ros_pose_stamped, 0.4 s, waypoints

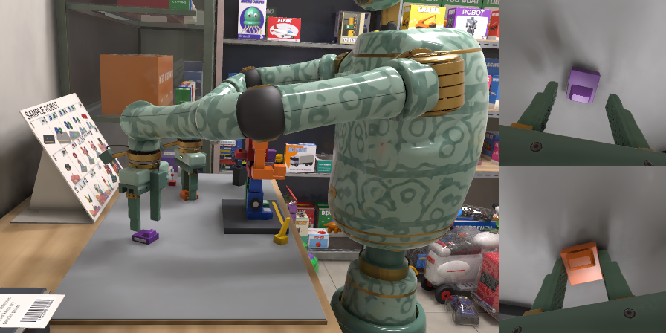R 510 -167 24, 0 0 -100, 45 -89 0, 38. L 584 117 56, 0 0 -100, -47 -88 0, 58. Base. Camera 436 1020 416, -7 -97 -25, -100 6 5
right_pose: {position: {x: 0.5103, y: -0.1673, z: 0.0244}, orientation: {x: 0.973, y: 0.233, z: 0.000, w: 0.001}}
right_gripper: {position: 0.0375}
left_pose: {position: {x: 0.5841, y: 0.1172, z: 0.0560}, orientation: {x: 0.971, y: -0.240, z: -0.002, w: 0.002}}
left_gripper: {position: 0.0582}
base: {forward: 0.0000, left: 0.0000, turn_left: 0.000}

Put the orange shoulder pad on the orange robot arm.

right_pose: {position: {x: 0.4723, y: -0.1190, z: 0.1584}, orientation: {x: 0.935, y: 0.355, z: 0.000, w: -0.002}}
right_gripper: {position: 0.0277}
left_pose: {position: {x: 0.5841, y: 0.1173, z: 0.0560}, orientation: {x: 0.971, y: -0.240, z: -0.002, w: 0.002}}
base: {forward: -0.0001, left: 0.0000, turn_left: 0.000}
